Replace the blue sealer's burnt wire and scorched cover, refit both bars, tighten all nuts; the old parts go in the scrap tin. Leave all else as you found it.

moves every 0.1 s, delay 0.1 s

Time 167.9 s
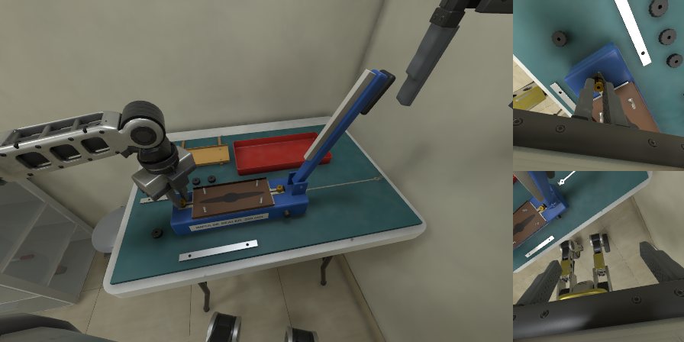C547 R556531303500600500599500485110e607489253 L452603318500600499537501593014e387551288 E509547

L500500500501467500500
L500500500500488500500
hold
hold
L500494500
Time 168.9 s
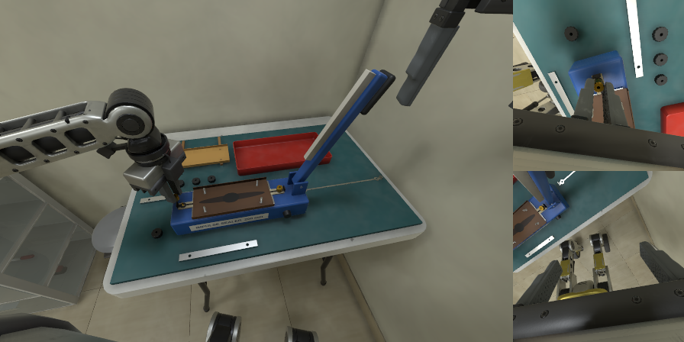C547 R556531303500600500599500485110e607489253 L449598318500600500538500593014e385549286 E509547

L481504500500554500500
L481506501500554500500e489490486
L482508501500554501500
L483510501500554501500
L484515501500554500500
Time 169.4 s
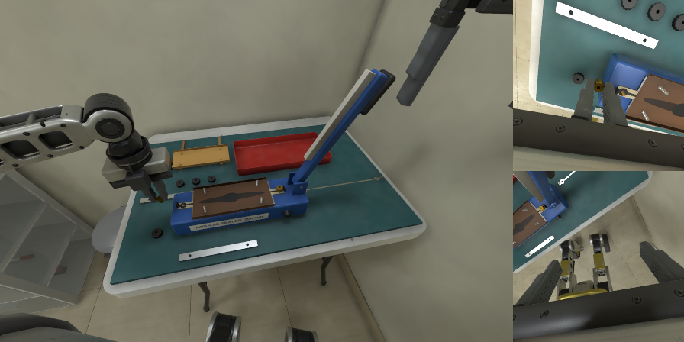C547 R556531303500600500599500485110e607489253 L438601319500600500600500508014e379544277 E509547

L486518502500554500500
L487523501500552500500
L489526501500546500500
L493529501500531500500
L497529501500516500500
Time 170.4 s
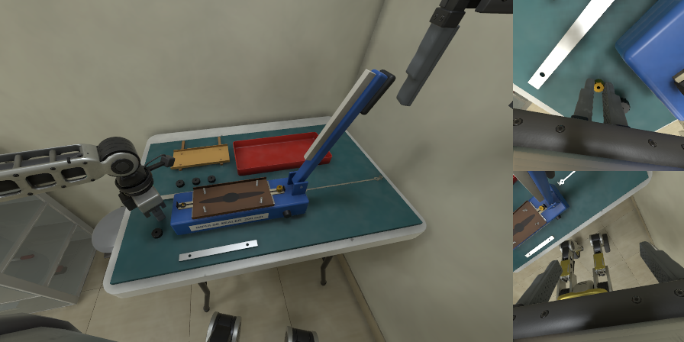C547 R556531303500600500599500485110e607489253 L431622320499600500568500427014e378548275 E509547

L500500500500501500515
hold
hold
L500500500
L500496500
L500490500
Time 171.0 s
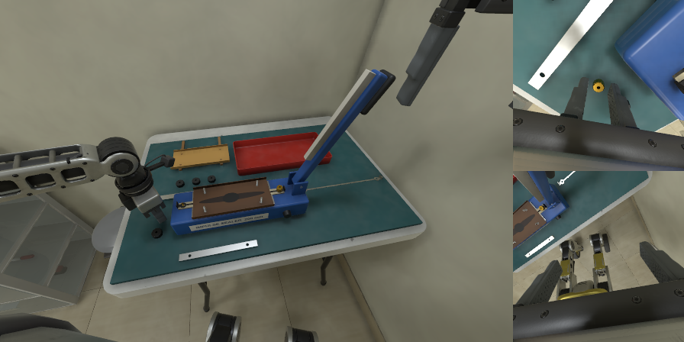C547 R556531303500600500599500485110e607489253 L431621319499600500567500426029e378548275 E509547

L501480500
L503469501500501499500
L511461502501505499500
L522458503502511499500e505494512
L535463505503517499500e512499523
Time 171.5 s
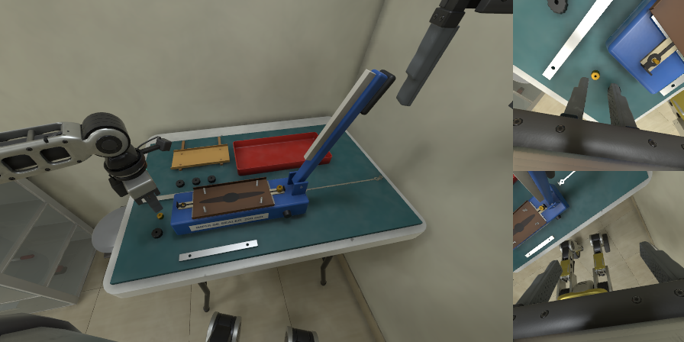C547 R556531303500600500599500485110e607489253 L436604320501600502561501421029e378544276 E509547

L546472506504520499500e519503532
L553482507504522498500e527509537
L555489508504522497500e532510537
L556493508504521496500
L557496508504521496500
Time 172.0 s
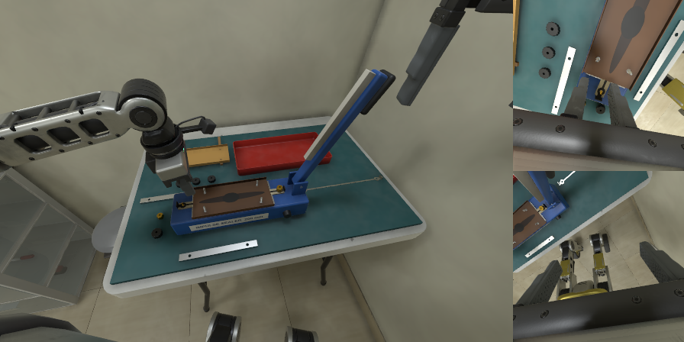C547 R556531303500600500599500485110e607489253 L464594324507599508525506403029e393548295 E509547

L557498507504521496500
L557500507504521496500
L556502507503521496500
L556504507502521496500
L552506506501520497500
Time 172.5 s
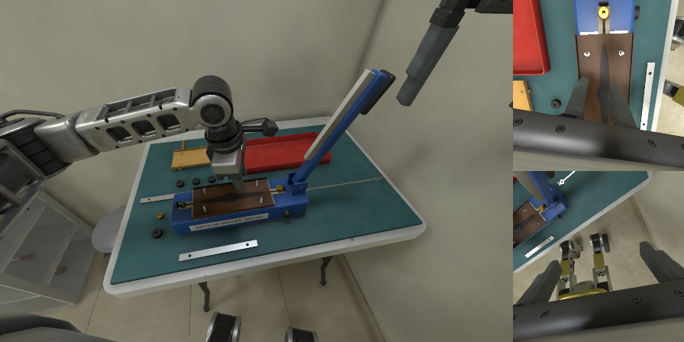C547 R556531303500600500599500485110e607489253 L495594328517598508486511402029e416552309 E509547

L545509505501518498500
L535510504500515499500e530501508
L525508503500511500500
L515505502500506500500
L508503501500503499500
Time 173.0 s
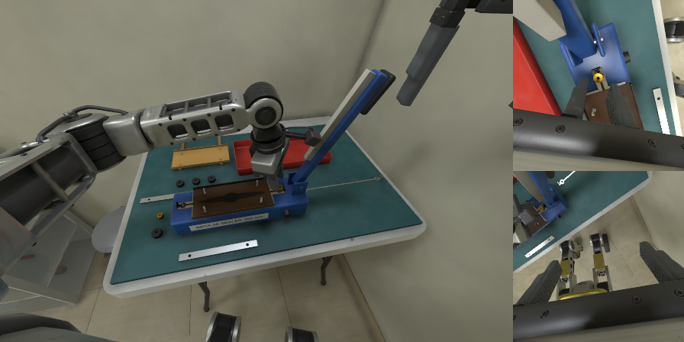C547 R556531303500600500599500485110e607489253 L513599330520598504462511408029e431553313 E509547

hold
hold
hold
L500506500500500500496
L500512500
L499513500
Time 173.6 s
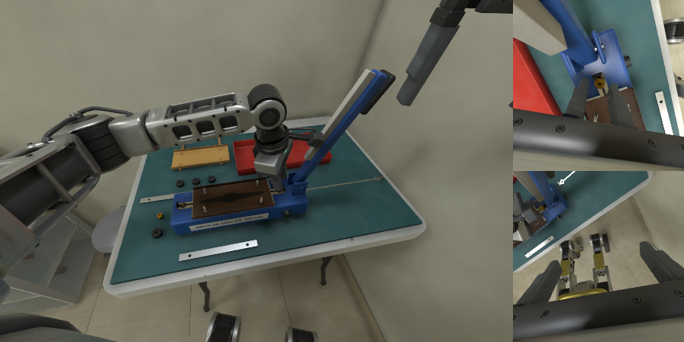C547 R556531303500600500599500485110e607489253 L513601330521598504461511408025e432555313 E509547

L499509500501499500500
L500505500
L500502500500500500500
L500500500
hold
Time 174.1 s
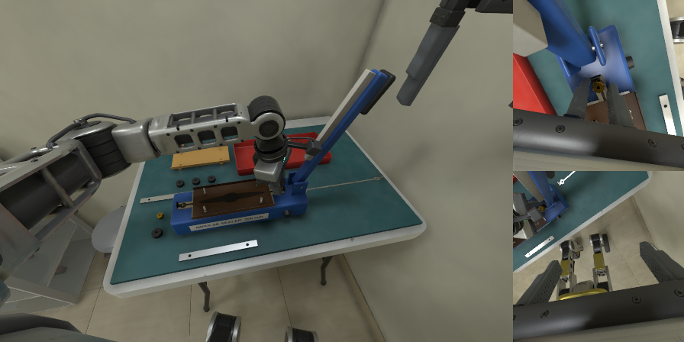C547 R556531303500600500599500485110e607489253 L513604330521598504462512408025e432556312 E509547

L500500500500500500475
hold
hold
hold
L500500500499497500500
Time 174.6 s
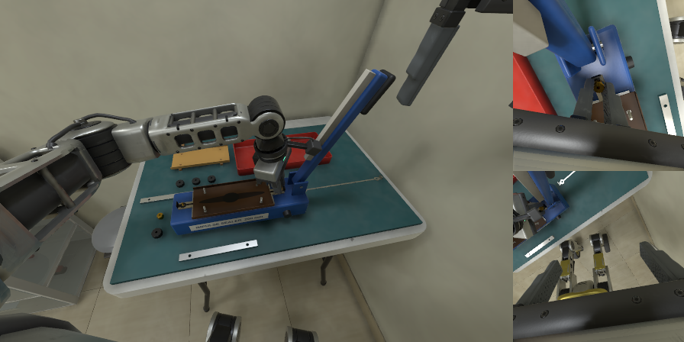C547 R556531303500600500599500485110e607489253 L513604330521598504462512408015e432556312 E509547

L500500500496479499500
L500500500492460498500
L501500500490451498500
L500500500489449498500
L500500500489449498500e502506498
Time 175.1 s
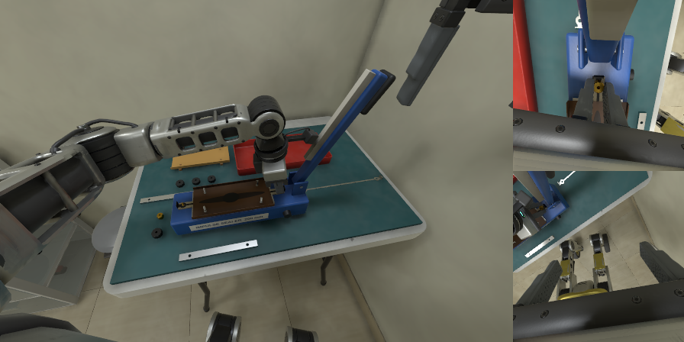C547 R556531303500600500599500485110e607489253 L513604330520598504520500402014e433560311 E509547

L500500500489449498500
L500500500489449498500
L500500500489449497500
L500500500489449497500
L500501500489450497500
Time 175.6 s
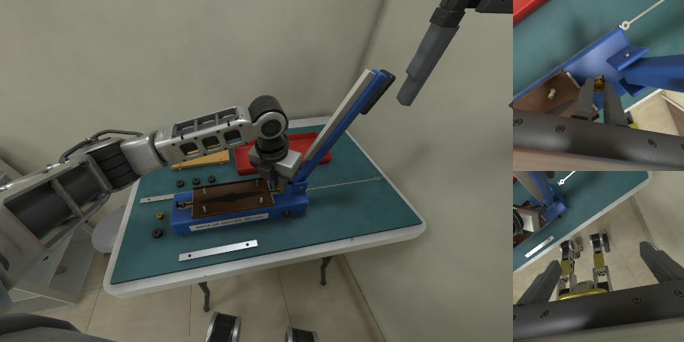C547 R556531303500600500599500485110e607489253 L513604330519598505591484461014e434565309 E509547

L500501500489450497500
L500501500489449497500e503509496
L500501500489449497500
L500501500490453497500
L500501500494470498500
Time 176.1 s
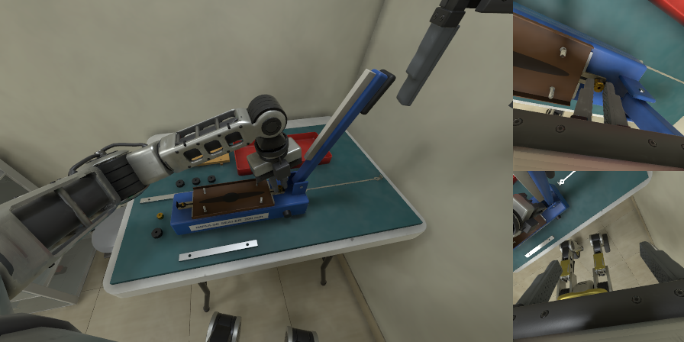C547 R556531303500600500599500485110e607489253 L513604330520598504582481554014e436570307 E509547

hold
hold
hold
L500501500500500500511
hold
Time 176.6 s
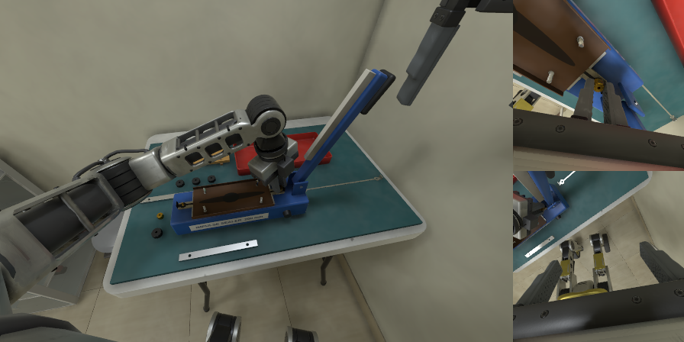C547 R556531303500600500599500485110e607489253 L513604330520598504571482568016e436571306 E509547

hold
hold
L500500500503513501500
L500500500507535501500
L500500500510550502500
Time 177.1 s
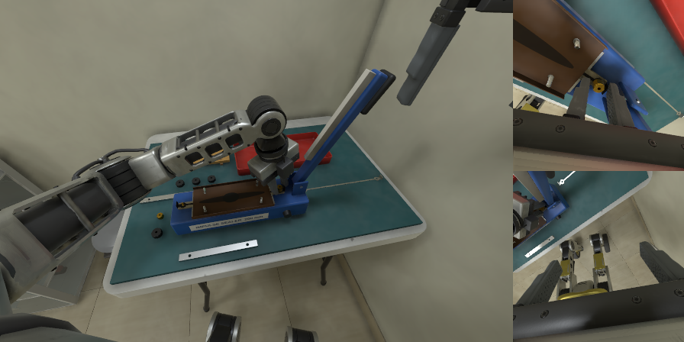C547 R556531303500600500599500485110e607489253 L513604330520598504585480548025e436570307 E509547

L500500500512555502500
L500500500512556502500e495485507
L500500500511556502500
L500499501511556502500
L500500500512556502500
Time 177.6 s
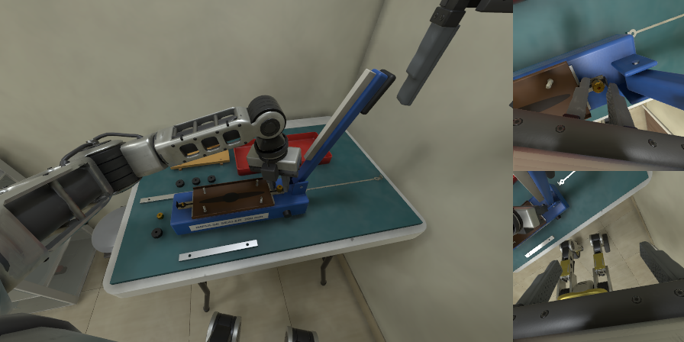C547 R556531303500600500599500485110e607489253 L513604330520598503583485447025e433563310 E509547

L500500500512555502500
L500500500512555502500
L500500500512556502500
L500500500512556503500
L500499500512556503500e499487504
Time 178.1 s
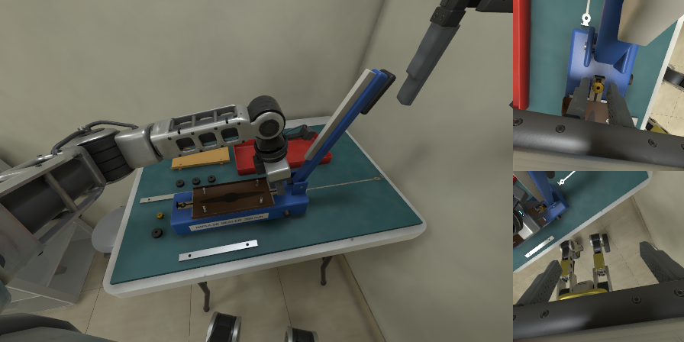C547 R556531303500600500599500485110e607489253 L513604330520598504495506400025e432558312 E509547

L500500500511556502500
L500500500511555502500
L500500500512555502500
L500499500512556502500
L500500500512556503500
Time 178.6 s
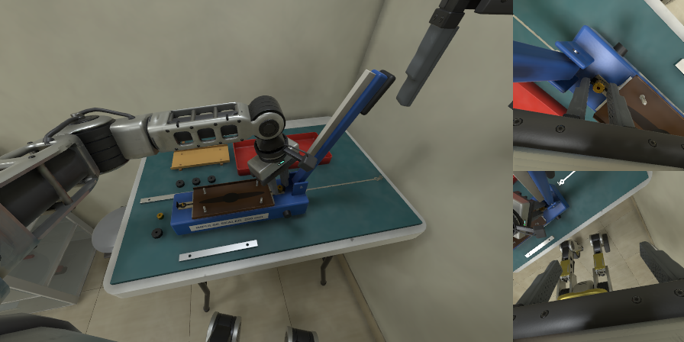C547 R556531303500600500599500485110e607489253 L513604330520598504412520458025e431553313 E509547

L500500500512556502500
L500500500511556502500
L500500500511555502500e499491502
L501500500512555502500
L500500500509543502500
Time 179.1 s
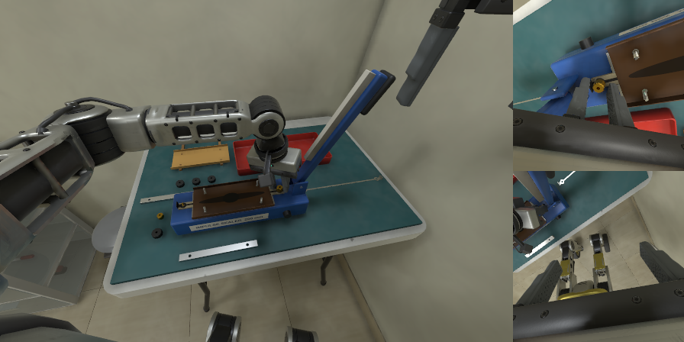C547 R556531303500600500599500485110e607489253 L513604330521598504420514559025e431549314 E509547

L500500500504521501500
L500500500501506500500
hold
hold
L500500500500499500475
